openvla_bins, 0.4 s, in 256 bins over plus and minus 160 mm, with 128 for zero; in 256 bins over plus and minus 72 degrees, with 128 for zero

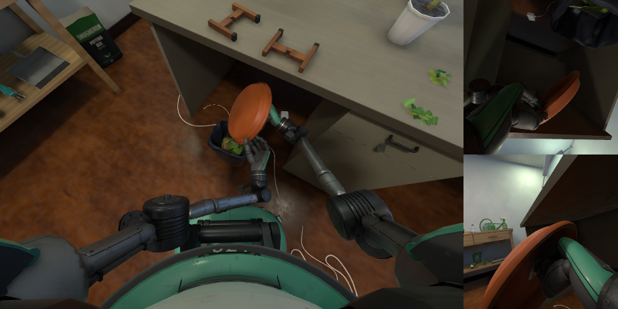R 64 -174 637, -92 -3 40, -10 -95 -29, 0, tips 21 44 81, 19 39 120, 7 44 75, -10 40 66, -22 39 60. L 62 -61 618, -50 -86 -10, -63 44 -65, 0, tips 16 -40 124, 22 -52 126, 6 -52 125, -11 -58 120, -27 -54 108. Base. Head -1 51. Camera 1092, 1 -34 -94

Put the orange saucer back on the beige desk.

128 128 128 128 128 128 0 128 128 128 128 128 128 128 128 128 128 128 128 128 128 128 128 128 128 128 128 128 0 128 128 128 128 128 128 128 128 128 128 127 129 128 128 128 128 128 128 128 128
